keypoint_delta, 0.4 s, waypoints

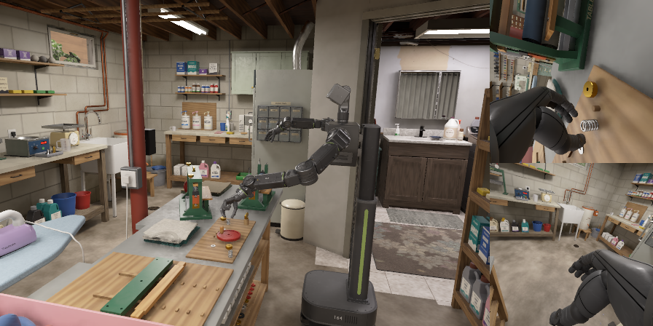R 189 355 2599, -42 88 -21, -55 -7 83, 64, tips 13 1 104, 18 77 106, 3 78 106, -10 78 102, -23 77 91. L -72 613 1635, -12 86 -50, 97 0 -24, 26, tips 13 -20 104, 19 -59 105, 5 -58 106, -8 -34 56, -18 -33 50. Base. Camera 667, 0 20 98, 100 -2 0

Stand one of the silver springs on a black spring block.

R500500500498500504503501497t500500500i500500500m500500500r499500500l499503499 L500521499496500501505500499t500500500i500500500m500500500r500500500l500500499 B500500500
